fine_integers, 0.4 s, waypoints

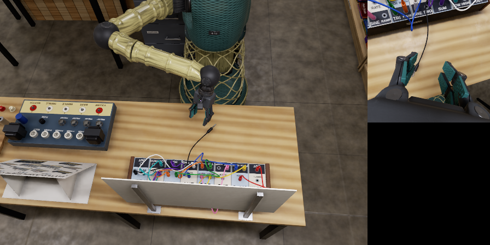R 745 -43 993, 28 -16 -95, -51 -86 -1, 62. Base. Camera 1381 21 2160, -46 -10 -88, -9 99 -7
74474,-4325,99299,29125,-8059,4891,6178,0,0,0

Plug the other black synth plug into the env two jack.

74409,-253,93853,29569,-10668,90,6177,15,6,1
